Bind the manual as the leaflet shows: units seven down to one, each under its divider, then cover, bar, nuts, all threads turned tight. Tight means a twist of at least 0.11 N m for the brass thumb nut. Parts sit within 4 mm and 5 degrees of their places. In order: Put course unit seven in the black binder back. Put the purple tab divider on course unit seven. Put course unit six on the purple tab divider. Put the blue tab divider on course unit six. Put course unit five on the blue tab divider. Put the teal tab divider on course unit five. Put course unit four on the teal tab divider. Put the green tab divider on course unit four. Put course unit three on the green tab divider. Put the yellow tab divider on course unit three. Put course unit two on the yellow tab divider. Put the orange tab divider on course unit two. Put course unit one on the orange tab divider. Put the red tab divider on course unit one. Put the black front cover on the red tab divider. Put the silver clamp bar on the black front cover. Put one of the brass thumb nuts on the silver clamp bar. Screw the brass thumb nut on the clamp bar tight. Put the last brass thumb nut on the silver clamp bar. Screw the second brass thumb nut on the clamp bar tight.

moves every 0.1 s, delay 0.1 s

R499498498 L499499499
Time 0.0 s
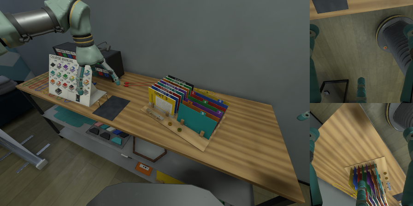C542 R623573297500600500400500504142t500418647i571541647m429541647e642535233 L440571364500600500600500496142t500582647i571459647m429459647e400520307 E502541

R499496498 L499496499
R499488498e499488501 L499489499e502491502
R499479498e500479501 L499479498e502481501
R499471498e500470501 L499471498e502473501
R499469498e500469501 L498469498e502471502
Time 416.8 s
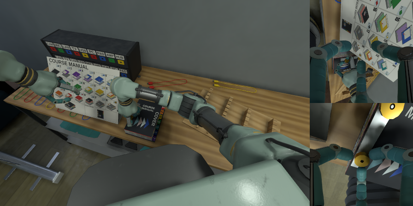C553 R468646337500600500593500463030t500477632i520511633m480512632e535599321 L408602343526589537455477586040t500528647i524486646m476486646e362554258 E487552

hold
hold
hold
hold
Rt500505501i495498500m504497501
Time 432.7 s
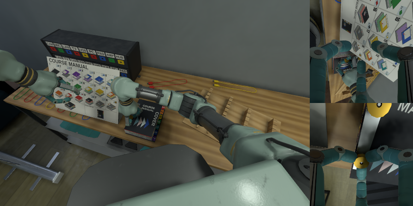C553 R468647338500600500577500436018t500483631i515507631m485509631e536598322 L408602343526589537455477586040t500528647i524486646m476486646e362554258 E487552

R501498499500574500500i487494491m513492491
R501498499500575500500
R501498499500575500500i488495492m512492492
R501498499500575500500e499492505
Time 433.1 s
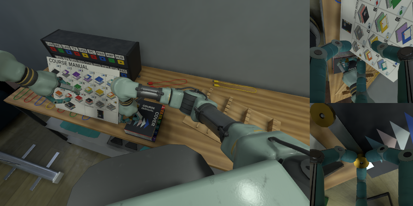C553 R468647338500600500507500400018t500483631i515507631m485509631e537595324 L408602343526589537455477586040t500528647i524486646m476486646e361554258 E487552

R501498500500575500500t500507496i488496493m510493493
R501498500500575500500
R501498500500575500500
R501498500500575500500i489496493e499491504
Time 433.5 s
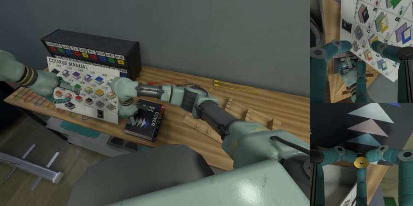C553 R468647338500600500432500427018t500483631i515508631m485509631e537592326 L408602343526589537455477586040t500528647i524486646m476486646e361554258 E487552

R501498500500575500500t500506496m509493493
R501498500500575500500m509493494
R501498500500575500500i489497494
R501498500500575500500e499492504
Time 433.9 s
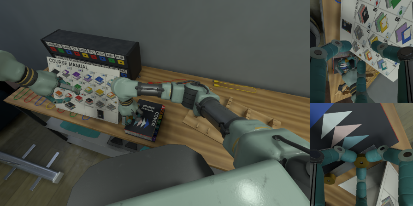C553 R468647337500600500400500500018t500483631i515508631m485508631e538589327 L408602343526589537455477586040t500528647i524486646m476486646e362554258 E487552

R501498500500575500500
R501498500500575500500
R502498500500575500500
R502498500500575500500e499492503
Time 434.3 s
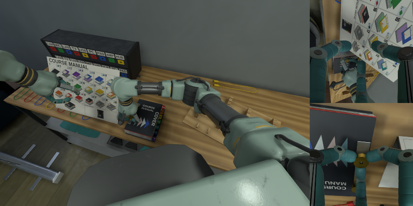C553 R468647337500600500432500573018t500482631i515508631m485508631e538586329 L408602343526589537455477586040t500528647i524486646m476486646e362554258 E487552

R502498500500575500500
R502498500500575500500
R502498500500571500500
R502498500500552500500
